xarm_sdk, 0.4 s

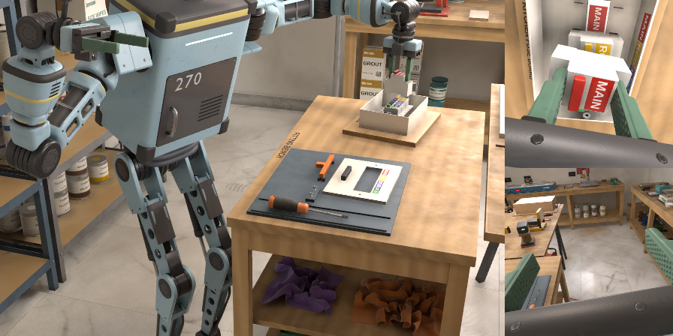R 372 -435 1333, 91 40 -7, 41 -90 15, 110. L 359 627 1019, 1 -1 -100, 99 14 1, 44. Base. Camera 1457 -1217 1678, -62 65 -43, 73 69 -1
right.set_servo_cartesian([372.1, -435.4, 1332.8, 114.3, -80.6, 89.9])
right.set_gripper_position(850)
left.set_servo_cartesian([358.7, 626.5, 1018.7, 179.7, 0.4, 97.8])
left.set_gripper_position(343)
base.move(0.0, 0.0, 0.0)

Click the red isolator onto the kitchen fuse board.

right.set_servo_cartesian([371.9, -435.3, 1332.7, 114.3, -80.6, 89.8])
left.set_servo_cartesian([353.5, 675.4, 975.2, 179.6, 0.3, 104.7])
left.set_gripper_position(266)
base.move(0.2, -0.1, 0.0)
